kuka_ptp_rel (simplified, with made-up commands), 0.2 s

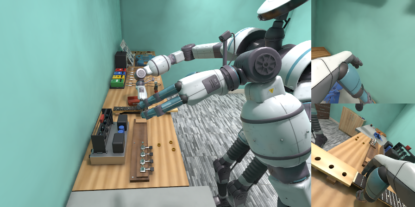R joints 68 68 -70 88 114 -62 -78, 610 -418 42, -1 0 -100, 13 99 0, 59, tips 22 18 153, 29 97 155, 6 98 154. L joints 51 40 2 133 36 -94 90, 660 298 506, 60 -57 -56, -71 -70 -5, 119, tips 21 14 152, 30 -130 154, 6 -130 154. Torso joints 524. Base. Camera 764 724 738, -18 -85 -49, -98 19 3

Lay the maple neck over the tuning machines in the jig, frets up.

R: PTP_REL {A1 -0.05, A2 0.00, A3 -0.01, A4 -0.01, A5 0.02, A6 0.03, A7 -0.04}
R: GRIP(57.7)
R: SET_thumb({thumb_x 0.0, thumb_y 1.4, thumb_z 0.0})
R: SET_index({index_x 0.0, index_y -1.1, index_z 0.0})
R: SET_middle({middle_x 0.0, middle_y -1.5, middle_z 0.0})
L: PTP_REL {A1 0.02, A2 -0.01, A3 -0.05, A4 -0.03, A5 -0.03, A6 0.01, A7 0.00}
